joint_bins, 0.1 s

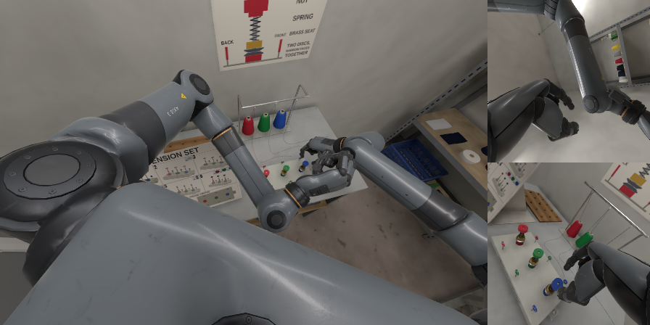R joints 34 54 -56 106 72 -44 -15, 527 -105 140, -4 5 -100, 45 89 2, 21, tips 17 20 124, 26 72 125, 6 44 75, -13 40 67. L joints 72 26 -114 117 -58 -96 59, 398 -116 379, 100 -4 -1, 3 81 -58, 13, tips 17 -26 124, 25 -67 125, 6 -44 75, -13 -40 66. Torso joints 855. Base. Head 22 62. Camera 110 24 741, 44 17 -88, 37 -93 0

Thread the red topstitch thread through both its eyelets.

133 124 131 120 148 120 104 56 128 128 128 128 128 128 128 128 128 128 128 128 128 128 128 128 128 128 128 35 128 128 128 128 128 128 128 128 128 128 128 128 128 128 128 128 128 128
